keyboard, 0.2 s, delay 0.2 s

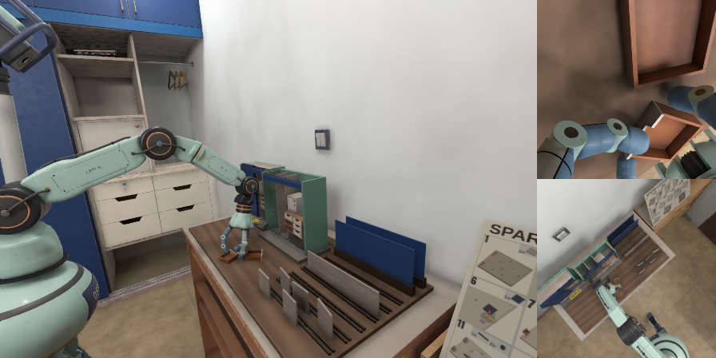R -153 455 852, -21 94 -26, -58 -34 -74, 51, tips 0 10 129, 39 23 147, -39 22 147. Base. Camera 476, -2 21 98, 100 8 0

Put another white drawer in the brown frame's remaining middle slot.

> x27 thumb 0 1 -2 index -2 -1 0 middle 2 -1 0
